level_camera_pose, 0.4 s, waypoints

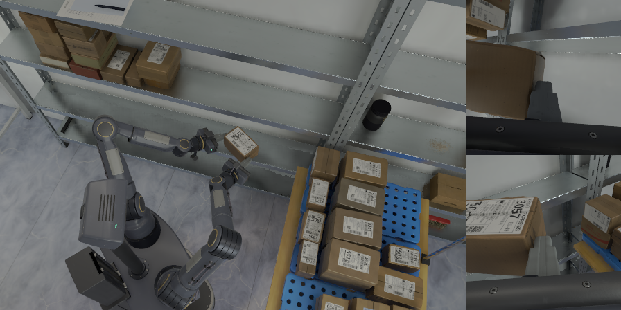R 101 1426 765, 58 34 74, 77 6 -63, 0. L -3 1426 889, 82 33 47, -52 7 85, 0. Base. Camera 2583, 2 87 49, 100 -2 0
R525857441558534574577506437000 L499856472582533547448507585000 B500500500

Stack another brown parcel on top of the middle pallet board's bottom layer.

R523856442556534575579506438000 L500856470583533545450507586000 B505484476
